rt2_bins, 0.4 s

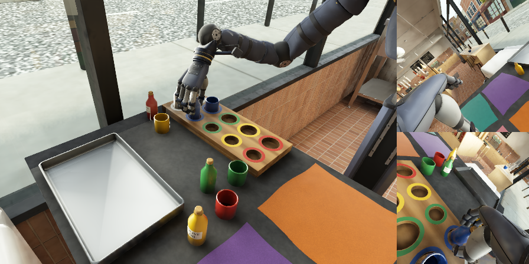R 489 -464 66, 0 0 -100, 94 35 0, 47, tips 15 16 124, 21 77 125, 4 79 126, -13 77 122, -28 79 110. L 509 190 322, 41 -9 -91, -89 19 -42, 96, tips 15 12 123, 21 -106 124, 4 -106 125, -13 -107 122, -28 -104 102. Base. Camera 948 45 479, -55 -58 -60, -75 66 4

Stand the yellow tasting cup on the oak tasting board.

0 128 128 133 128 128 128 126 128 128 128 128 128 128 128 127 128 128 128 128 128 128 128 128 128 128 128 128 128 0 128 128 128 128 128 128 128 128 128 128 128 128 128 128 128 128 128 128
